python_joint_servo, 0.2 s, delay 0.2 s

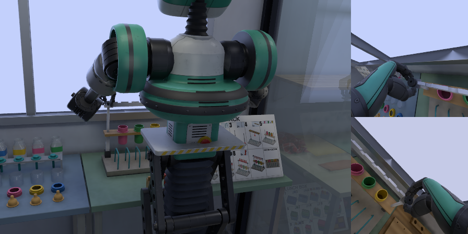R joints 47 32 -46 92 36 -73 28, 571 -129 292, 0 -1 -100, 97 23 0, 21, tips 15 29 124, 24 64 125, 6 66 125, -10 40 64, -21 39 58. L joints 43 20 -38 89 6 -99 66, 570 173 290, -1 -1 -100, -80 -60 1, 26, tips 16 -27 124, 24 -67 126, 6 -69 125, -10 -40 66, -21 -39 59. Torso joints 440. Base. Camera -944 391 724, 89 -33 -31, -32 -94 6
right.servo_j([0.825, 0.553, -0.804, 1.608, 0.635, -1.279, 0.483])
right.gripper.move(0.021)
right.move_thumb(0.015, 0.029, 0.124)
right.move_index(0.024, 0.064, 0.125)
right.move_middle(0.006, 0.066, 0.125)
right.move_ring(-0.010, 0.040, 0.064)
right.move_little(-0.021, 0.039, 0.058)
left.servo_j([0.748, 0.342, -0.664, 1.545, 0.099, -1.720, 1.145])
left.gripper.move(0.026)
left.move_thumb(0.016, -0.027, 0.124)
left.move_index(0.024, -0.067, 0.126)
left.move_middle(0.006, -0.069, 0.125)
left.move_ring(-0.010, -0.040, 0.066)
left.move_little(-0.021, -0.039, 0.059)
torso.move(0.440)
base.move(0.000, 0.000, 0.000)

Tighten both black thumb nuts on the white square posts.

right.servo_j([0.848, 0.336, -0.835, 1.523, 0.194, -1.693, 1.187])
right.gripper.move(0.005)
right.move_thumb(0.017, 0.039, 0.122)
right.move_index(0.023, 0.059, 0.124)
right.move_middle(0.006, 0.059, 0.123)
right.move_ring(-0.009, 0.040, 0.061)
right.move_little(-0.020, 0.040, 0.054)
left.servo_j([0.700, 0.556, -0.622, 1.641, 0.551, -1.330, 0.475])
left.gripper.move(0.003)
left.move_thumb(0.016, -0.045, 0.119)
left.move_index(0.023, -0.054, 0.122)
left.move_middle(0.006, -0.058, 0.122)
left.move_ring(-0.009, -0.040, 0.061)
left.move_little(-0.020, -0.040, 0.055)
